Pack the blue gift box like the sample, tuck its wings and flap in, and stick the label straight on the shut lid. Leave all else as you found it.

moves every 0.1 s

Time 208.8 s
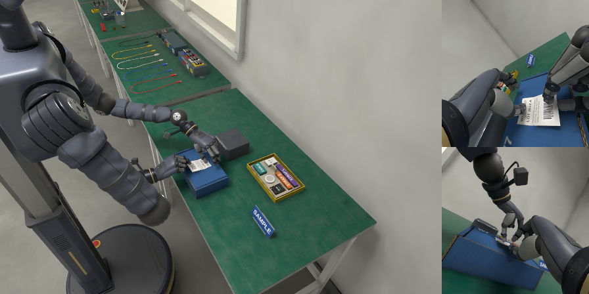C544 R464717449574555540552417518001t515536623i516558625m506545566r490541559l478540553e452671365 L488717455533591475427542554040t518481625i523426625m506425625r490460566l479461559e379675494

R502501500i499503501m500498505r500499506l500499503 Lt491509500
R502501500m500499505 Lt491509500
Rt500498501m500500503r500500504l500500502
Rm500500502r500500502l500500502 Lt490509500
Rm500500502r500500502
R502501502l501500502 Lt490508499
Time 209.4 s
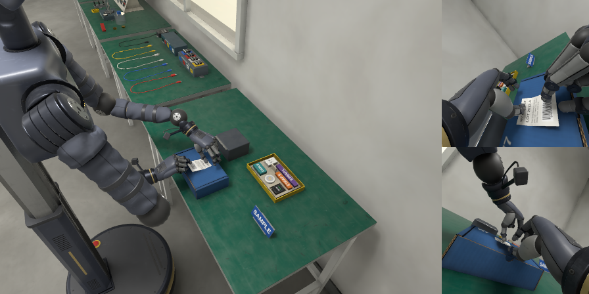C544 R464717448574555540552417518005t515532625i515561626m507543571r490540565l478540557e451671365 L488717455533591475427542554040t517481625i523426625m506425625r490460566l479461559e379675494

R503501502m500500502
Rm500500502 Lt490508499
Rl500499501 Lt491509500
hold
hold
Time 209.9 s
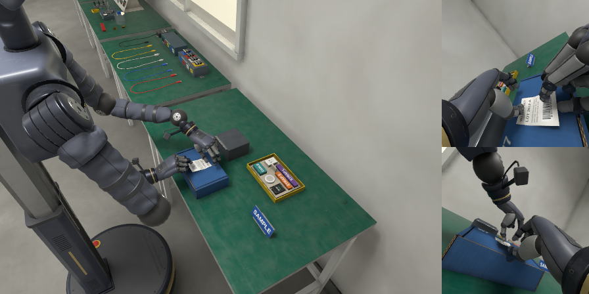C544 R465717449574555540552417518005t515532625i515561626m507543574r490540566l478539559e452671365 L488717455533591475427542554039t513480624i523426625m506425625r490460566l479461559e378675494

R500500500 Lt493509501
R498500499
R495500498 Lt494509501
R494499497
R495499497
